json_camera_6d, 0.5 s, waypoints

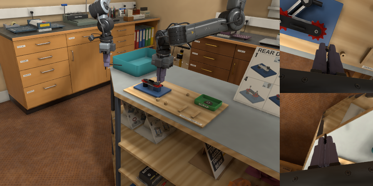R -179 -157 1204, -4 89 45, 16 -44 88, 4. L 104 -70 1109, -4 89 46, 83 29 -48, 8. Base. Camera 1409, 4 -89 -46
{"right": {"position": [-0.179, -0.157, 1.204], "rotation": [-0.987, -0.105, 0.123, 0.157, -0.443, 0.883], "gripper": 0.004}, "left": {"position": [0.104, -0.070, 1.109], "rotation": [0.553, -0.364, 0.749, 0.832, 0.285, -0.476], "gripper": 0.008}, "base": [0.000, 0.000, 0.000]}

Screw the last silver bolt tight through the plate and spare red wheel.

{"right": {"position": [-0.178, -0.157, 1.204], "rotation": [-0.987, -0.104, 0.123, 0.157, -0.443, 0.883], "gripper": 0.000}, "left": {"position": [0.094, -0.081, 1.142], "rotation": [-0.071, -0.459, 0.885, 0.997, 0.003, 0.082], "gripper": 0.000}, "base": [0.000, 0.000, 0.000]}
